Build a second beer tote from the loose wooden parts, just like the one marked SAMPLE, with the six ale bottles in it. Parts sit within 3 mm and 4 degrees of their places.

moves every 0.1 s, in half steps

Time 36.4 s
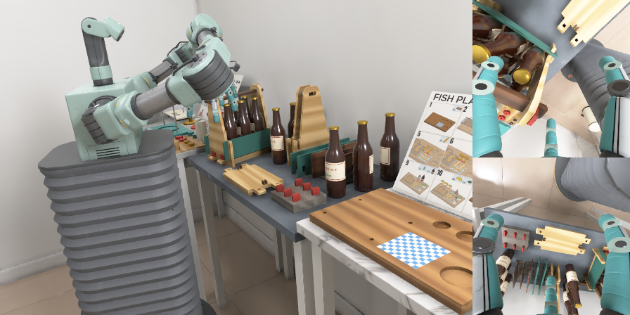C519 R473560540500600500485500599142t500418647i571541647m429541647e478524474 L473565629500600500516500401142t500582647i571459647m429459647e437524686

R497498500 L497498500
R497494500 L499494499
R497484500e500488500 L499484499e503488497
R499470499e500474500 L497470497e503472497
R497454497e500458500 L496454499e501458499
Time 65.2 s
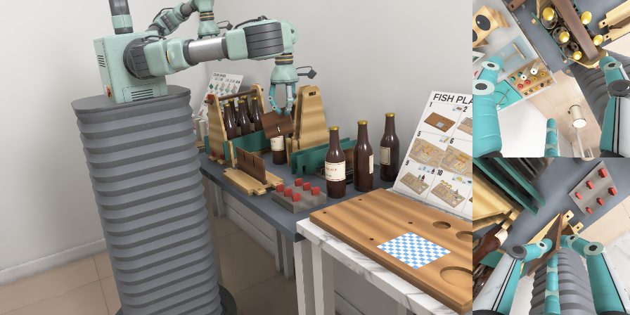C519 R531571570495600498425495434013t500494646i516510647m485511647e513510505 L469529677500600500543500410142t500582647i571459647m429459647e418487722

R461494529499454510500
R461496529500454508500
R462500531502456510500
R461502532503456511500
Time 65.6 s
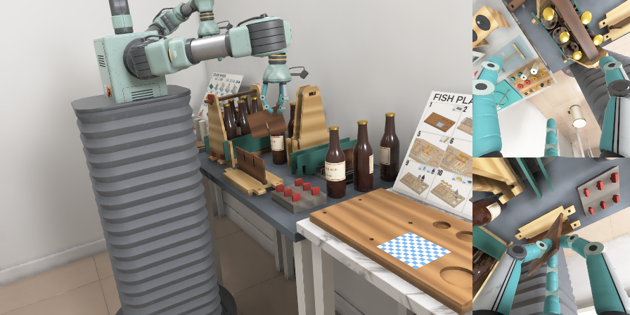C519 R524570576490599495450490414013t500494646i516510647m485511647e515509510 L469529677500600500543500410142t500582647i571459647m429459647e418487722

R461502532502456513500
R462504531503456511500
R464504532503456511500
R464506532503456511500
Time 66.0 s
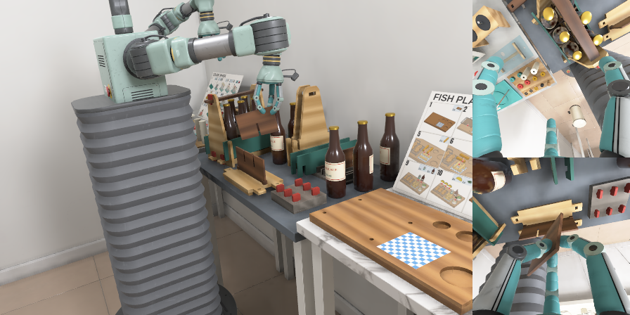C519 R517571582484598493477489403013t500494646i516510647m485511647e517509516 L469529677500600500543500410142t500582647i571459647m429459647e418487722

R464508532503456511500
R464510529505456513500
R465512528506458514500
R468516525507458513500
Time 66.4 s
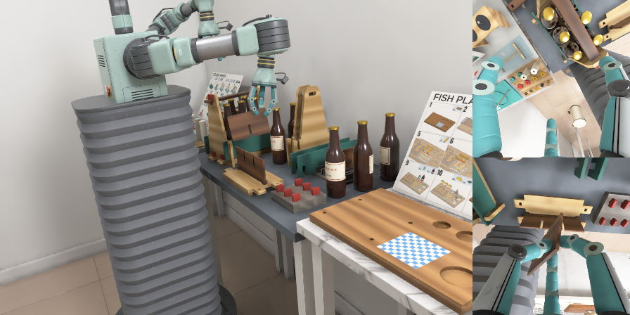C519 R511573587480597490502490400013t500494646i516510647m485511647e519509523 L469529677500600500543500410142t500582647i571459647m429459647e418487722

R471520525507458513500
R474524519507456513500
R479530516507458513500
R485538510506466511500
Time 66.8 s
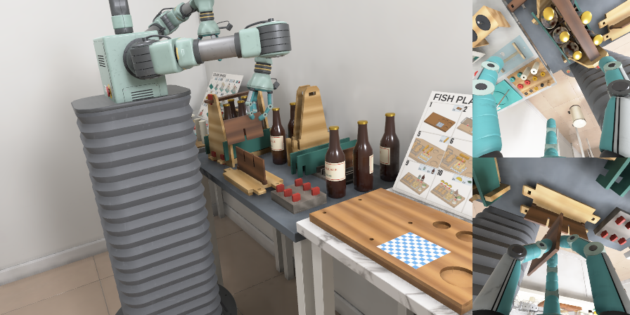C519 R506578591474596488533497406013t500494646i516510647m485511647e521512529 L469529677500600500543500410142t500582647i571459647m429459647e418487722

R489544506506476508500
R493530502503486506500
R496514499501494501500
hold
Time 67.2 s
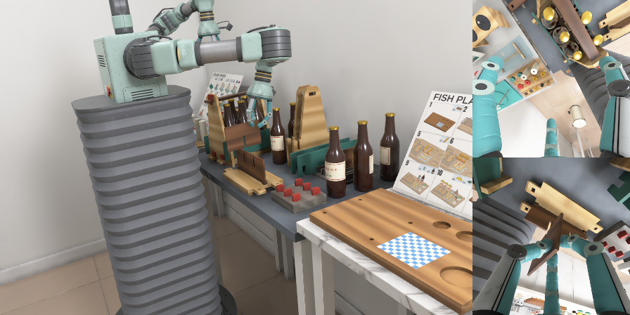C519 R505584592472595487543500410013t500494646i516510647m485511647e521516531 L469529677500600500543500410142t500582647i571459647m429459647e418487722

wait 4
R499496499
hold
hold
R497508497499502501500
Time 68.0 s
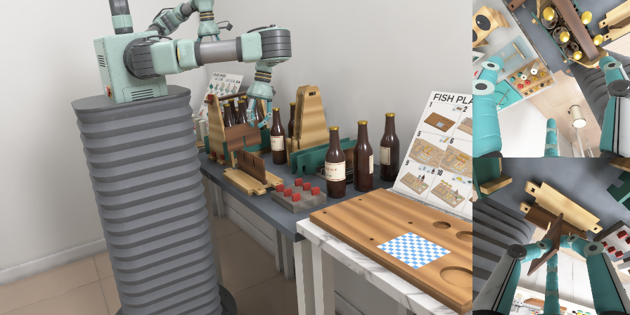C519 R505584592472595487543500410013t500494646i516510647m485511647e521516531 L469529677500600500543500410142t500582647i571459647m429459647e418487722

R497520497499504504500
R497538497
R497550497
R497566497
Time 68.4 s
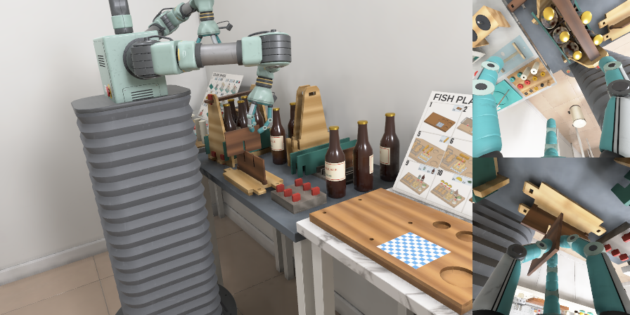C519 R505590592470594486542500409013t500494646i516510647m485511647e521520531 L469529677500600500543500410142t500582647i571459647m429459647e418487722

R499574499
R497576500
R497572500
R497556497
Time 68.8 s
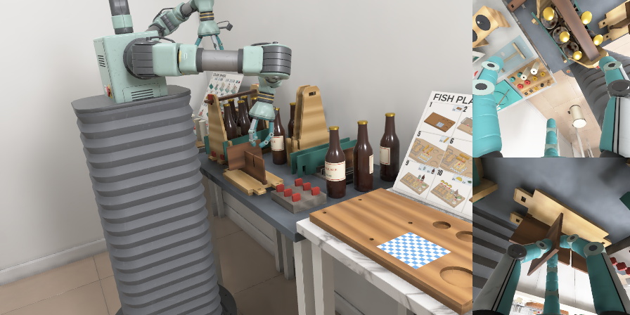C519 R505604592470594486542500409013t500494646i516510647m485511647e521528533 L469529677500600500543500410142t500582647i571459647m429459647e418487722

R499536499
R499516499
hold
hold
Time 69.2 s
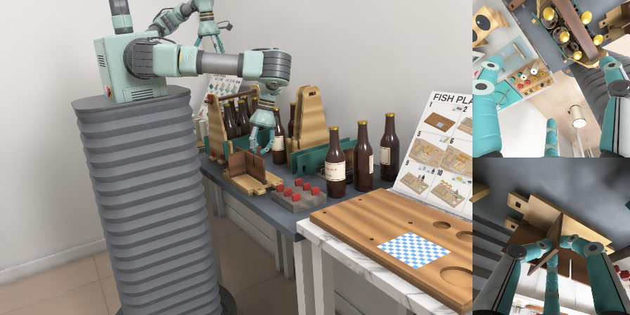C519 R505609592470594486542500409013t500494646i516510647m485511647e520531533 L469529677500600500543500410142t500582647i571459647m429459647e418487722

hold
Rt500505498i500499500m500499500
Rt500501500i499500500m500500501
Rt500498500i501501500m499501500
Rt500497500i503500500m497500500
R500492497t500496499i504501499m496501499
R506484494t500488500i508503500m492503500
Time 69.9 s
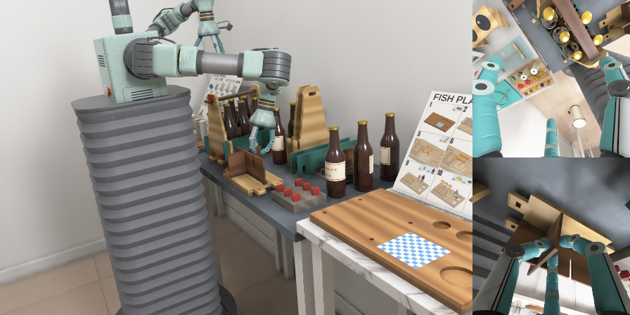C519 R505609592470594486542500409019t500490646i518512647m482512647e520531533 L469529677500600500543500410142t500582647i571459647m429459647e418487722

R518460493501500496500t500483500i509504500m490504500
R535442487503500491500i506502500m494502500
R560444466508498483500i501499500m499499500
R581460445512498476500t500498500m502498500
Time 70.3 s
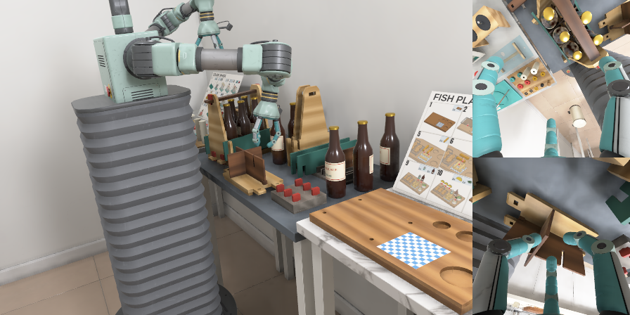C519 R511601590475596488542500409040t500474646i525515647m475515647e520524529 L469529677500600500543500410142t500582647i571459647m429459647e418487722

R593480429515498470500
R597494424516500469500
R600502427515498467500
R606506433515498467500
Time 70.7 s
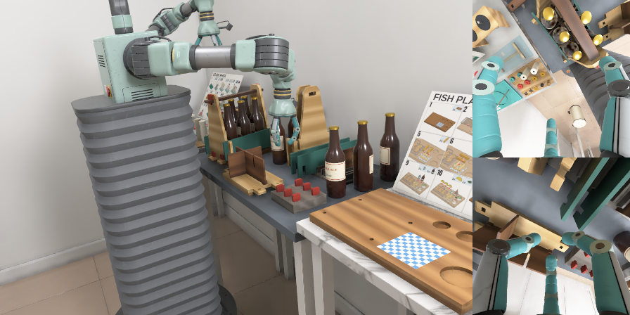C519 R529600577493600498543501410037t500474646i523513647m477513647e516521513 L469529677500600500543500410142t500582647i571459647m429459647e418487722

R611508442515498467500
R612510450513500469500
R611514454513500469500
R609514458513498469500
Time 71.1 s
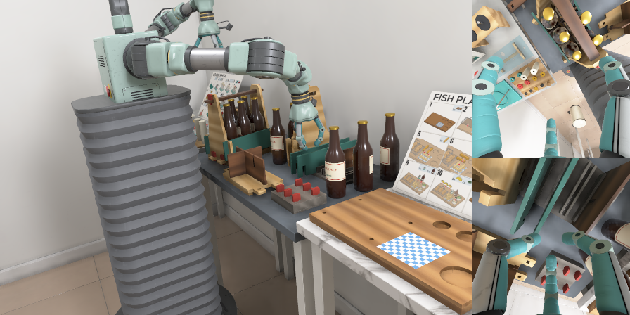C519 R548601568511599506544500410037t500474646i523513647m477513647e512522503 L469529677500600500543500410142t500582647i571459647m429459647e418487722

R593514464514498471500
R569510472511498477500
R538504484
R515500493
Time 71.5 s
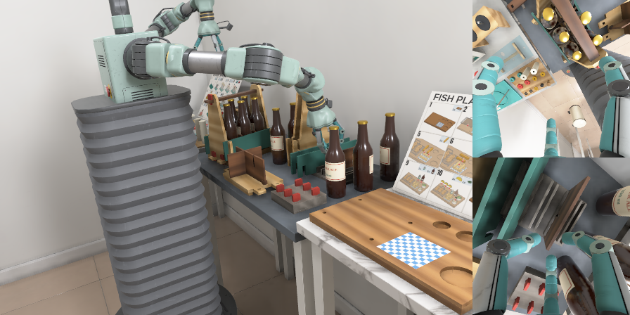C519 R565604562527595514545500411037t500474646i523513647m477513647e510525500 L469529677500600500543500410142t500582647i571459647m429459647e418487722

R503498500500500497500
hold
R496496502
R494500500
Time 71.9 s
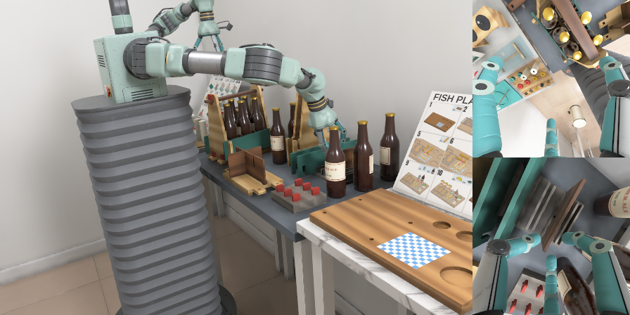C519 R566604562528595514545500411037t500474646i523513647m477513647e510526500 L469529677500600500543500410142t500582647i571459647m429459647e418487722

R494516497
R494536497
R496544502
R499538504
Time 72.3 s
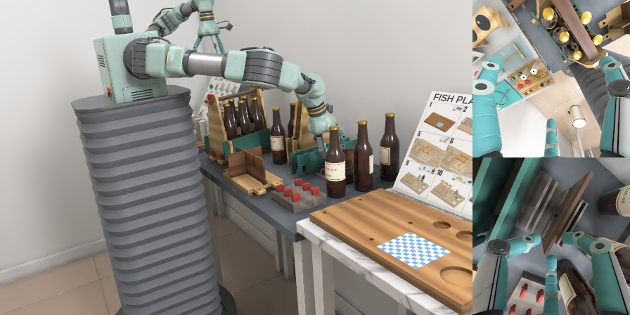C519 R566610562527595513545500411037t500474646i523513647m477513647e510528500 L469529677500600500543500410142t500582647i571459647m429459647e418487722

R500522506
hold
hold
hold
hold
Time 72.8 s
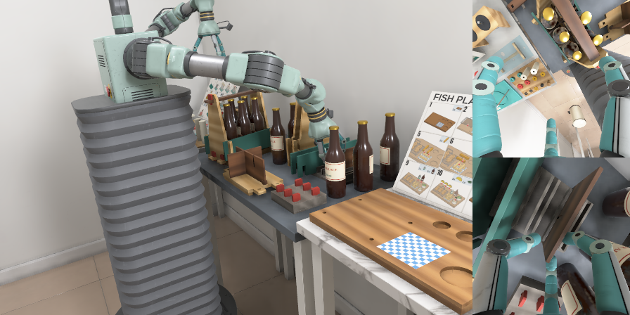C519 R566613562528595514545500411037t500474646i523513647m477513647e510530502 L469529677500600500543500410142t500582647i571459647m429459647e418487722

hold
R496496502
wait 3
R497496500t500506501i495498500m504497500
Rt500507501
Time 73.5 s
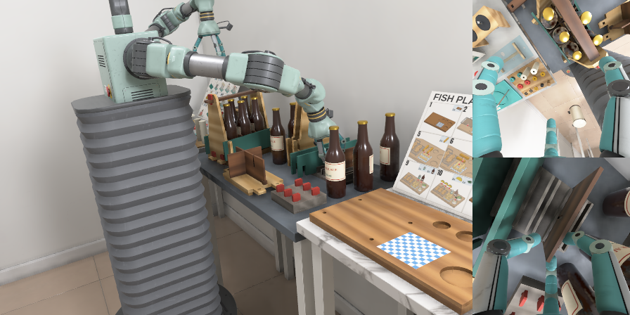C519 R566613562528595514545500411037t500474646i523513647m477513647e510530502 L469529677500600500543500410142t500582647i571459647m429459647e418487722

Rt500507500i495497500m505497500
R497496500t500510499i495497500m505497500
Rt500510498m505498500
Rt500510497
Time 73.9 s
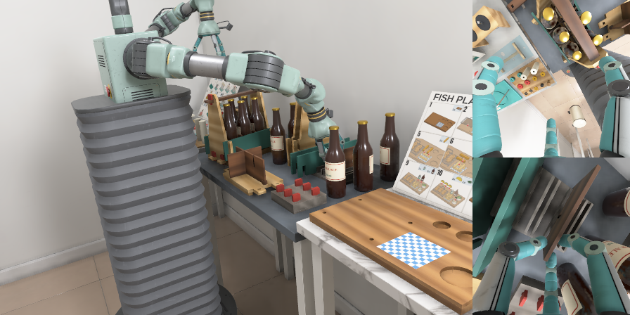C519 R566613562528595514545500411019t500486646i517510647m483510647e510530502 L469529677500600500543500410142t500582647i571459647m429459647e418487722

Rt500511496
Rt500511496i499499499
Ri498498499m501498499
Ri497495498m501495498
